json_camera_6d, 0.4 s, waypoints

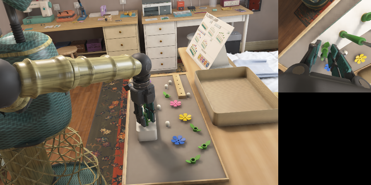R 26 103 1004, 11 87 48, 82 -36 46, 32. Base. Camera 673, -9 -87 -49
{"arm": {"position": [0.026, 0.103, 1.004], "rotation": [-0.568, -0.345, 0.747, 0.816, -0.356, 0.456], "gripper": 0.032}, "base": [0.000, 0.000, 0.000]}

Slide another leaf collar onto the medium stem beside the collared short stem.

{"arm": {"position": [0.024, 0.084, 0.993], "rotation": [-0.565, -0.346, 0.749, 0.818, -0.354, 0.453], "gripper": 0.032}, "base": [0.000, 0.000, 0.000]}
